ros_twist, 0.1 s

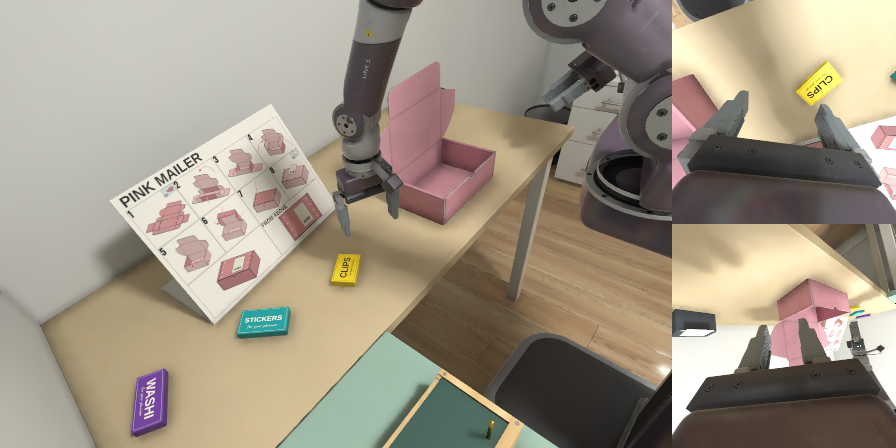R 352 -279 158, 54 57 -62, -72 69 0, 40. L 449 284 111, 0 0 -100, 39 92 0, 94. Base. Camera 12 692 605, 62 -46 -64, -68 -72 -15

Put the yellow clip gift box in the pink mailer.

right_twist: {linear: {x: 0.000, y: 0.000, z: 0.000}, angular: {x: 0.00, y: 0.00, z: 0.00}}
right_gripper: {position: 0.040}
left_twist: {linear: {x: 0.023, y: 0.120, z: -0.017}, angular: {x: -0.03, y: 0.03, z: -0.97}}
left_gripper: {position: 0.094}
cmd_vel: {linear: {x: 0.000, y: 0.000}, angular: {z: 0.00}}
